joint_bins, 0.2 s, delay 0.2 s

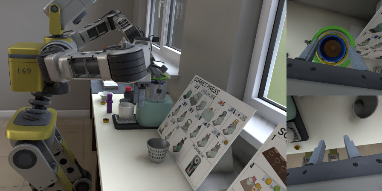R joints 105 51 -93 126 -77 92 -110, 339 -169 182, 0 0 -100, 9 -100 0, 46. L joints 120 26 -104 115 78 -78 92, 462 54 239, 58 1 -82, 1 -100 0, 73. Torso joints 389. Base. Camera 142 -1063 497, 22 93 -30, 97 -21 8

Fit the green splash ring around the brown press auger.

128 128 128 128 128 128 128 107 125 127 126 129 124 129 131 178 128 128 128 128
